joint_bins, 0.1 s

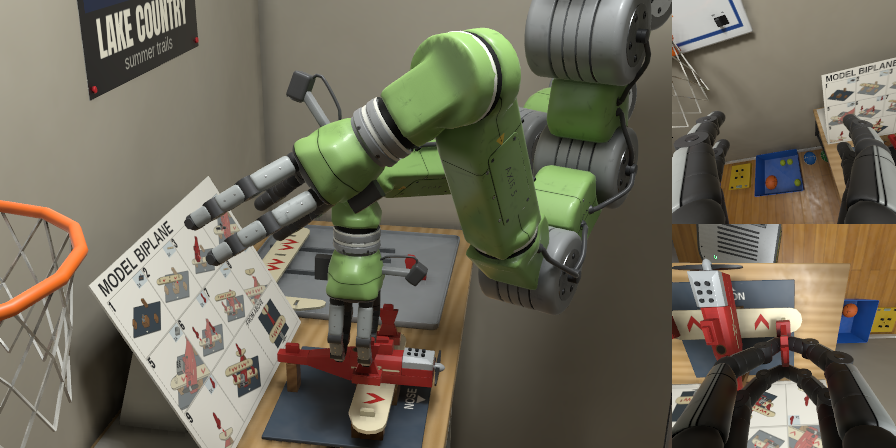R joints -63 24 41 36 42 -122 2, 331 302 136, 2 4 -100, -22 97 4, 0, tips 18 -7 145, 18 9 146, -18 4 146, -18 -5 145. L joints 78 -12 62 101 104 -141 100, 339 546 409, 78 21 -58, 9 -97 -24, 126, tips 18 74 147, 18 -74 147, -18 -74 147, -18 74 147. Torso joints 788. Base. Camera -54 1204 715, 38 -85 -37, -91 -40 -2

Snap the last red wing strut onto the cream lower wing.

128 129 123 127 124 134 125 0 128 128 128 128 128 128 128 128 128 128 128 128 128 128 128 128 128 128 128 255 128 128 128 128 128 128 128 128 128 128 128 128 128 128 128 128
